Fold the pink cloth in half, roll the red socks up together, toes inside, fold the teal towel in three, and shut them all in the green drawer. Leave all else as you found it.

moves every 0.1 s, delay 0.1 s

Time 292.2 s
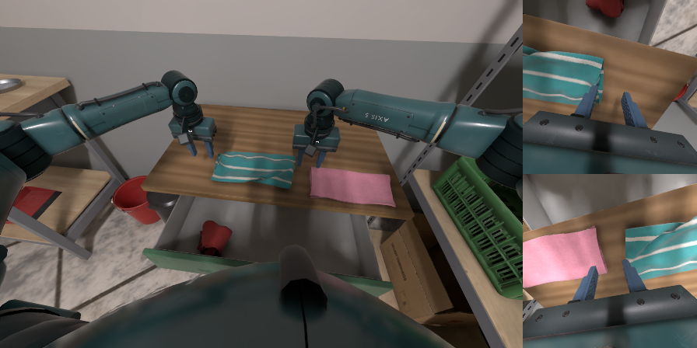C547 R530602357502599511401500515044e584541300 L452602369501599511401500515044e398550309

R492508532511500499500 L515508525508500498500
R490511542515500499500 L520511533511500497500
R490513546516500500500 L521514537511500496500
R491515545515500500500 L519516537510500496500
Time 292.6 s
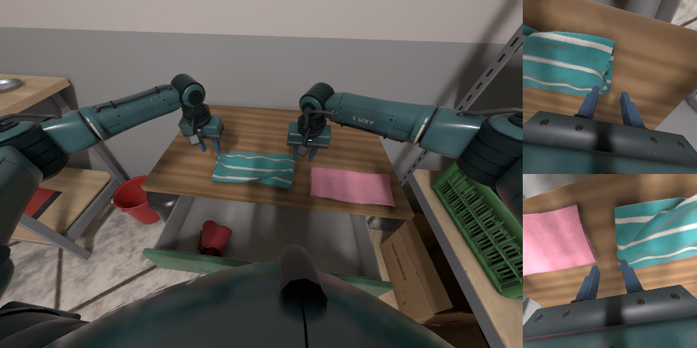C547 R526606372502596528401498515038e576544303 L458606380505597523401502515038e405553313

R495516537511500499500 L513516531507499498500e520506508
R498516527507499499500 L508517524504500499500e519506507
R501512518 L505513516e513505503
R502508510 L502509509e508503502
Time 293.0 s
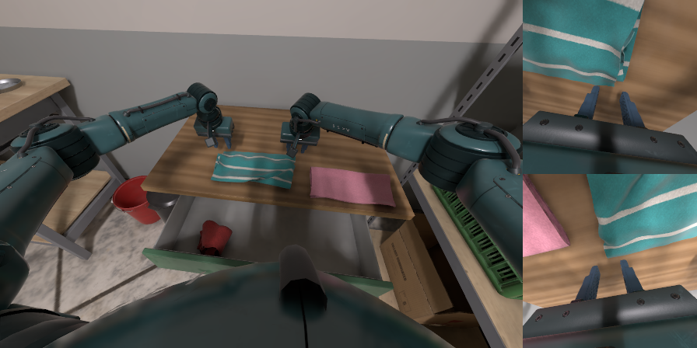C547 R525613386503592540401497514038e567549305 L463613392508595531401503515038e413556316

R500503505 L501504505
hold
R500500500
hold
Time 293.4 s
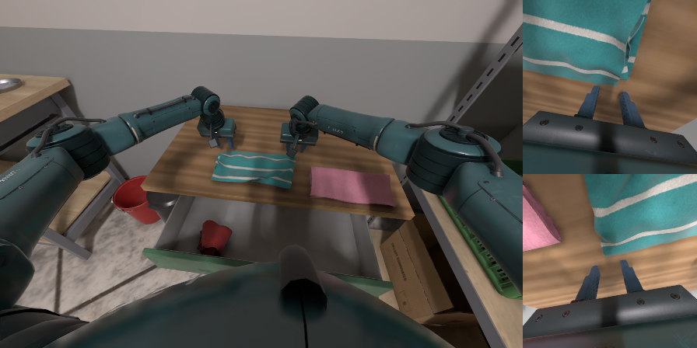C547 R525614388503591540401497514038e565550305 L464614394508595531401503515038e414556317

R500501500 L499500500
R499503499 L499503501501499500500
R498506498500501500500 L498507501
R498509498 L498510501
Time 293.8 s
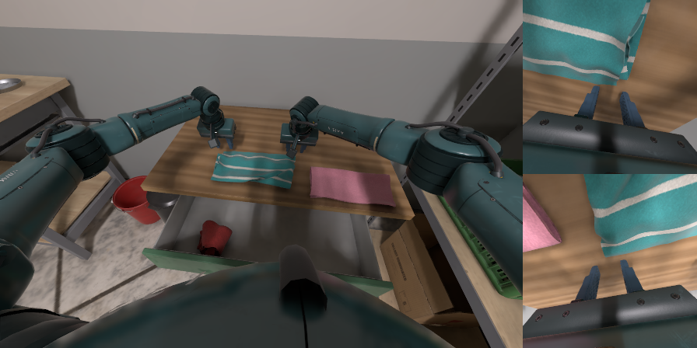C547 R525615387503591540401497514038e565550305 L464615394508594532401503514038e414557316

R499511498 L499512502500500499500
R499511499 L500512501
R500510500 L500510500
R500507500 L500507500
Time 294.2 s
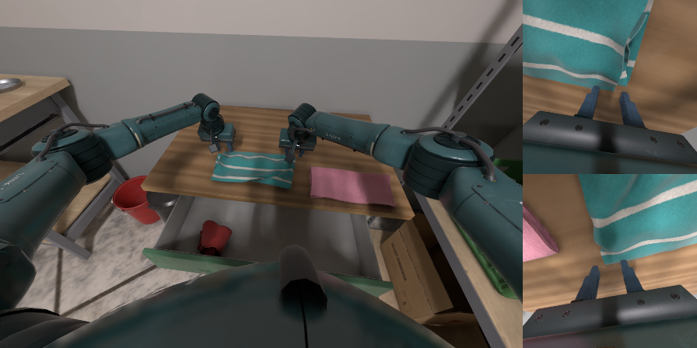C547 R524620387503591540401497515038e564553304 L463620395508594532401504514038e415559316

R500505500 L501505500
hold
hold
hold
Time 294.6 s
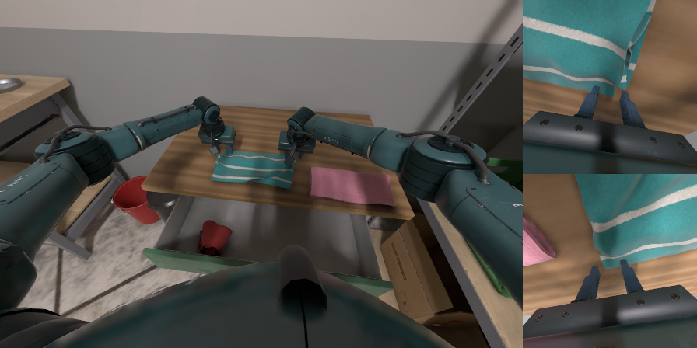C547 R524621387503591541401497515038e564553305 L463621395508594532401504514038e415559316

R500502500
R500503501
R500503501500500500500
hold
R501503500500500500500
hold
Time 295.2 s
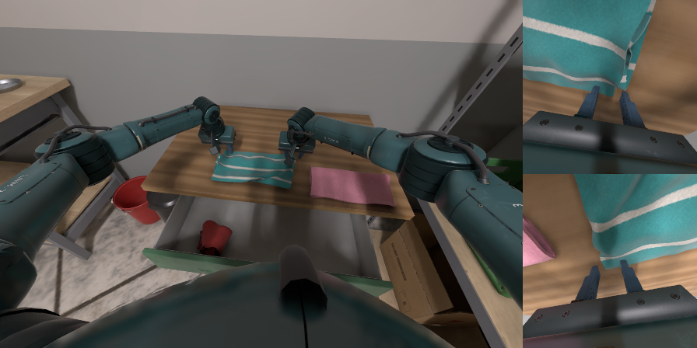C547 R524621387503591541401496515038e564553305 L463621395508594532401504514038e415559316

hold
R500503500500500500462 L501503500500500500462
R498503500 L503503499
R495503501 L505503499
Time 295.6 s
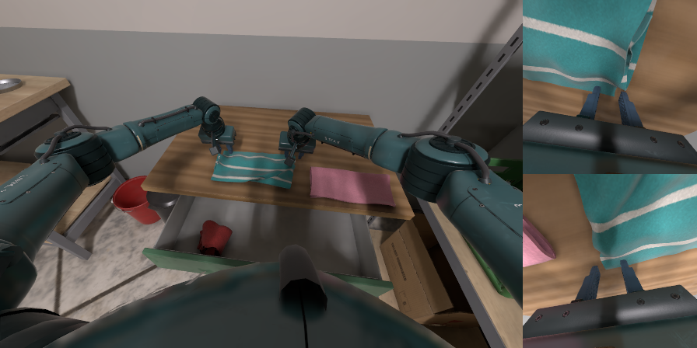C547 R524621387502591541401496515038e564553305 L464621395508594533401504514025e415559316

R493503501 L505503499
R493502501 L505503499
R493502501 L505504499
R494503501 L505504499
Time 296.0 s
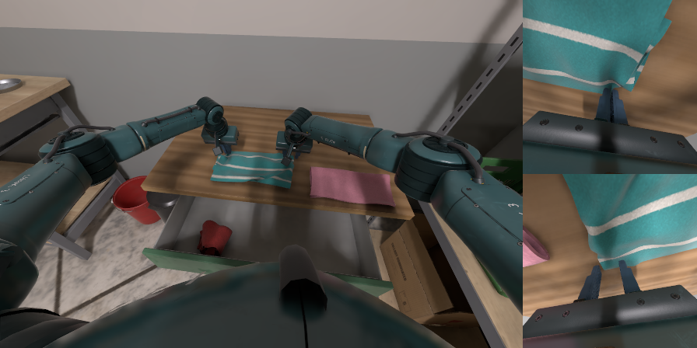C547 R521621388502591541401496515024e561554305 L466621395508594533401504514002e417560317

hold
R500503500 L502504500
hold
hold
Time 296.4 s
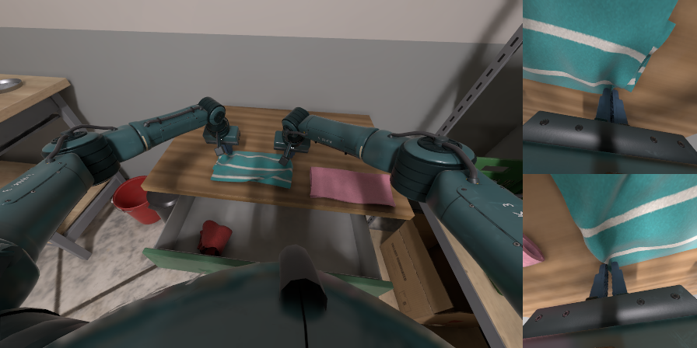C547 R520621388502591541401496515008e560554305 L467621395508594533401504514002e417560317

R500499499498500499500 L501500498
R500494496496500498500 L501495496500501501500
R498483493495500498500 L501485494500501503500
R497473490494500498500 L501474491
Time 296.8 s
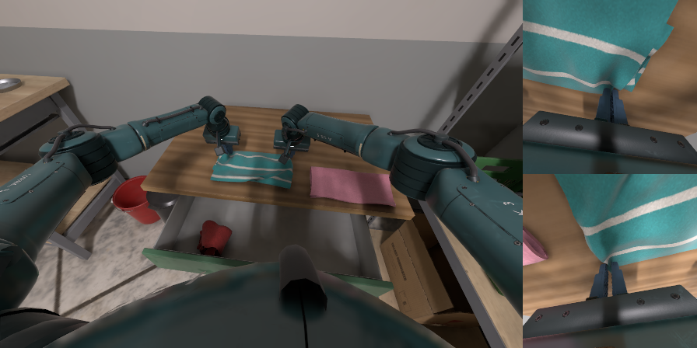C547 R520618386504593537401498515008e560551305 L467618393507594532401502515002e416558316

R497468488495500498500 L500467489500500502500
R498467488496500499500 L499467488
R499473490 L499472491499500501500
R499481493 L500481493
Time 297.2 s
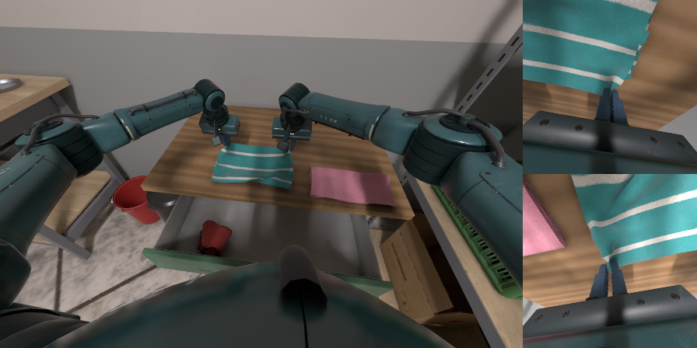C547 R519604381505594532401501515008e563544306 L467605388505595532401500515002e412553316

R499492496499500500500 L500491497
R500497499
L500500500
hold
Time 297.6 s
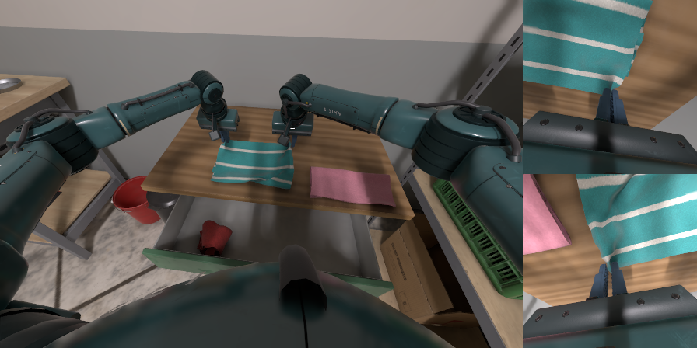C547 R519602380505595531401501515008e564542306 L467602387505595532401500515002e411552316

hold
hold
R500494497 L499494497e497494500
R499486492 L499485492e492490498
R498474486 L498472486
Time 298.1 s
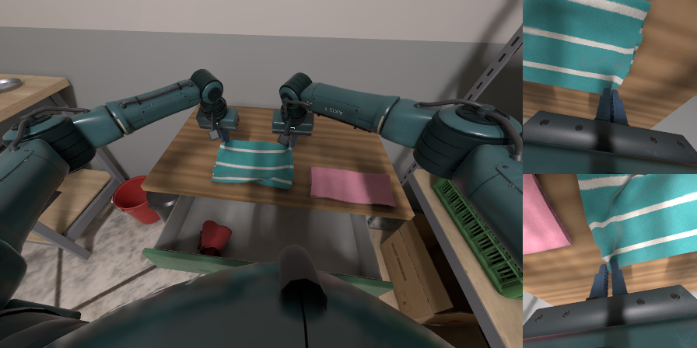C547 R519599378506595532401501515008e566541305 L467600386505595532401500515002e410550316

R497464481 L497464482
R498458479 L496457479
R498457477 L496456477500500500500
R497457476 L496455476
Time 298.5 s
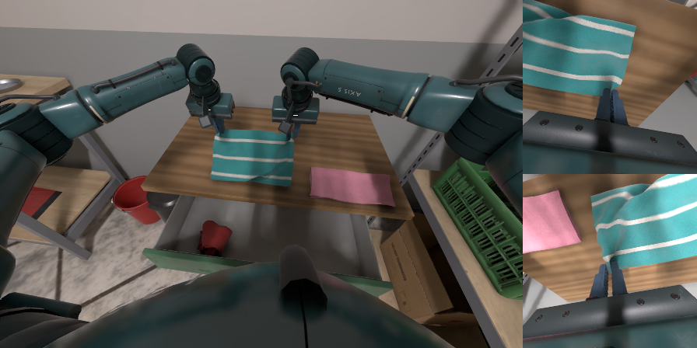C547 R518582370506594532401501515008e573531304 L465582377505594532401500515002e403544314

R496456474500500501500 L496456475
R496457473 L496457474500500500500e489480495
R496458472e505488497 L496458472e490479494
R496458471e506479493 L496458471500500500500
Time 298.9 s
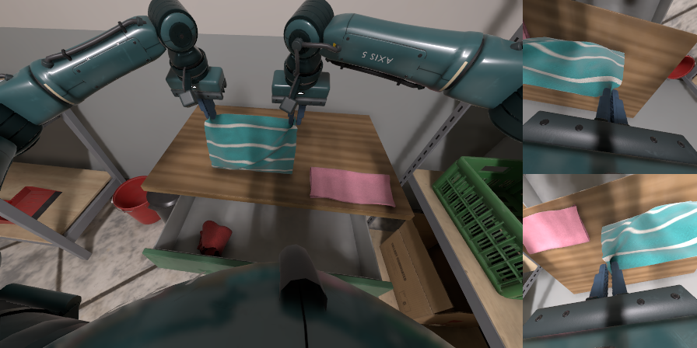C547 R516564358505594533401500515008e577523302 L464564366505594533401500515002e399536311

R496459471 L496458471
R496459470500500500500 L496459470500500500500e493477493
R495461469 L496461469501500500500e491473490
R495465467501500500500 L497465467e491468487
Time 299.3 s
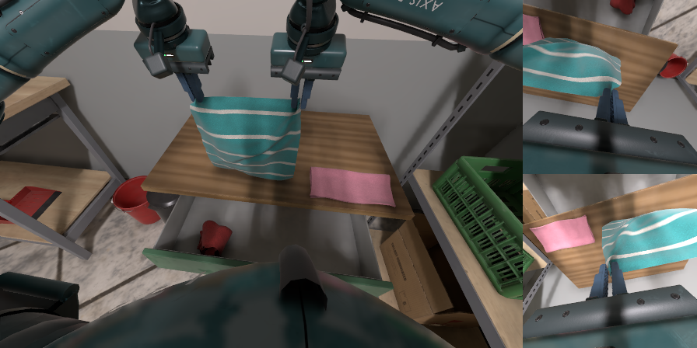C547 R515546345505594534401500514008e579512298 L462546353506594534401500515002e395526308

R496469465501500499500e504475488 L497469465501500500500e489467483
R497472464501500499500e504471485 L497473464501500500500e489473483
R498475463501500500500e505470482 L498476463501500500500e491476483
R501481462e509474480 L501481462e494478485
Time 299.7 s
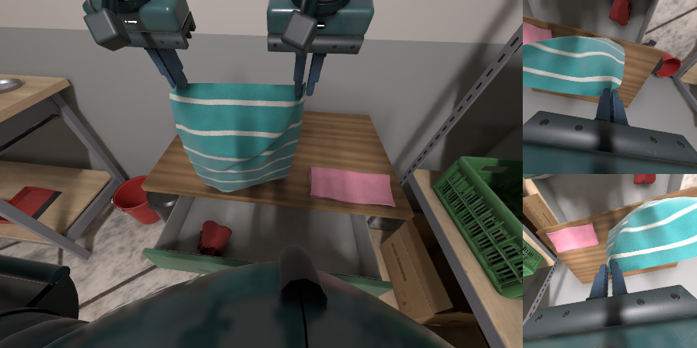C547 R514534329505593536401500514008e581501292 L461534337506593536401500515002e391514301

R505487461e511482483 L505487462e497478487
R510495463498500500500e515492487 L511495463498500500500e502482493
R515502465496500500500 L516502465497500500500e508486500
R520507471495500501500 L520507471496500501500e514489506
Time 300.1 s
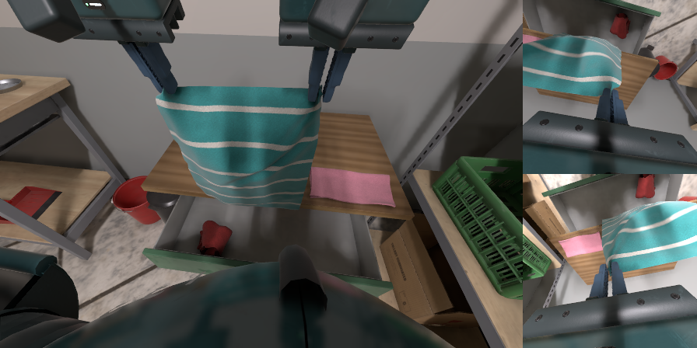C547 R518531313505594535401500514008e588496285 L465531321505594535401500515002e391507297

R524511477494500501500 L524510477495500501500
R526513483494500501500 L527513483494500501500
R527515487494500501500 L528515487493500501500
R525517489493500501500 L525517490493501500500
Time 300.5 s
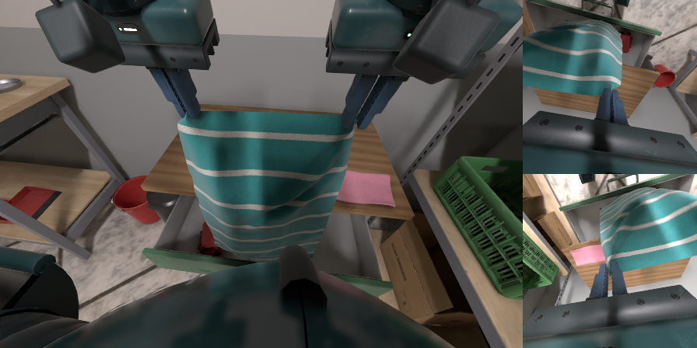C547 R529536305504596527401500514008e599501281 L476536312504596527401500514002e401503303

R522517491494500501500 L521517492494501500500
R517517493495500500500 L517517493495500500500
R513516494495500500500 L513516495496500501500
R508512496496500500500 L509512497497500500500
